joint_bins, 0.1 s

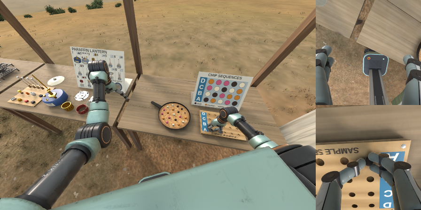R joints -11 46 87 47 -77 -68, 361 -503 40, 0 0 -100, 41 91 0, 5, tips 0 -13 145, 12 8 146, -12 9 146. L joints 49 -10 65 -7 -114 95, 628 151 267, 0 0 -100, 0 -100 0, 126, tips 0 75 145, 12 -74 147, -12 -74 147. Torso joints 859. Base. Camera 127 -19 793, 59 -14 -79, -23 -97 0

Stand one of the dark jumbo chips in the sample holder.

128 128 128 128 128 128 0 128 126 128 128 129 129 128 129 128 128 128 128 128 128 128 255 128 128 128 128 128 128 128 128 128 128 128 128 128
